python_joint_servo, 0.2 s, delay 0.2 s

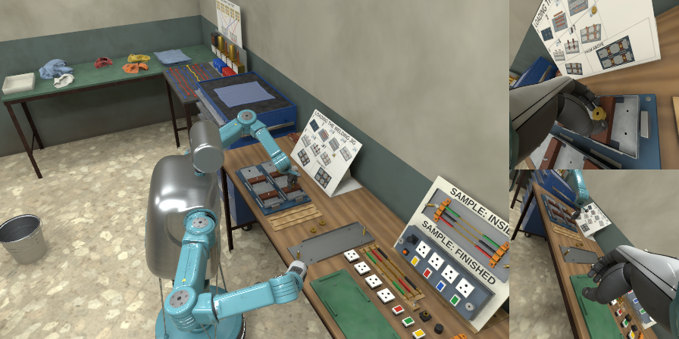R joints 101 106 -74 105 137 -73 -58, 392 -437 192, 15 21 -97, 55 79 26, 22, tips 15 29 124, 22 65 125, 4 65 125. L joints 121 37 -116 112 70 -95 131, 535 241 65, 0 -1 -100, -54 -84 0, 31, tips 15 -23 125, 24 -69 125, 6 -69 126. Torso joints 201. Base. Camera 173 -1203 1198, 10 81 -57, 99 -15 -4
right.servo_j([1.755, 1.844, -1.292, 1.826, 2.392, -1.268, -1.004])
right.gripper.move(0.022)
right.move_thumb(0.015, 0.029, 0.124)
right.move_index(0.022, 0.065, 0.125)
right.move_middle(0.004, 0.065, 0.125)
left.servo_j([2.111, 0.647, -2.021, 1.951, 1.217, -1.657, 2.289])
left.gripper.move(0.031)
left.move_thumb(0.015, -0.023, 0.125)
left.move_index(0.024, -0.069, 0.125)
left.move_middle(0.006, -0.069, 0.126)
torso.move(0.201)
base.move(0.000, 0.000, 0.000)

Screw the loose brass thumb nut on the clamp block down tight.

right.servo_j([1.753, 1.844, -1.297, 1.825, 2.394, -1.265, -1.009])
right.move_index(0.022, 0.066, 0.125)
left.servo_j([2.076, 0.564, -1.996, 1.820, 1.348, -1.765, 2.477])
left.move_thumb(0.016, -0.023, 0.125)
torso.move(0.203)
